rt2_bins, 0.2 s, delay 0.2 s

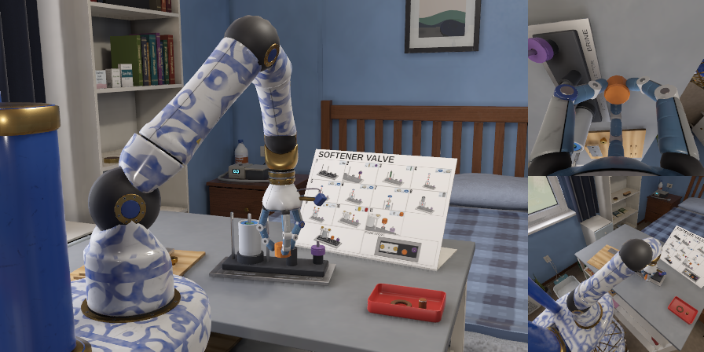R 506 -81 108, 1 0 -100, -90 43 -1, 31, tips 0 -22 146, 21 13 146, -20 12 146. Base. Camera -644 -573 510, 89 42 -19, 42 -91 -2

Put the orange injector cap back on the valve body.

0 157 133 129 128 127 172 226 128 128 128 128 128 128 128 128 128 128 128 128
